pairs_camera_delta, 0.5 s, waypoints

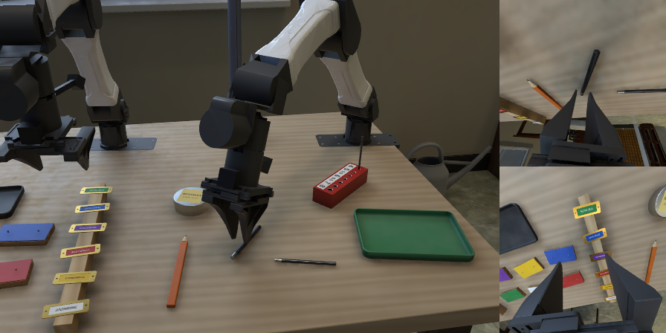R -318 -5 800, 0 86 50, 100 -1 3, 75. L -15 113 784, -19 98 10, 89 22 -41, 21. Camera 502, 0 -88 -48

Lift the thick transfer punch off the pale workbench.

R: position x=+0 y=+0 z=+0 | L: position x=+4 y=+13 z=+10 rotation rx=+0.1 ry=+0.7 rz=+0.6 grip=-5
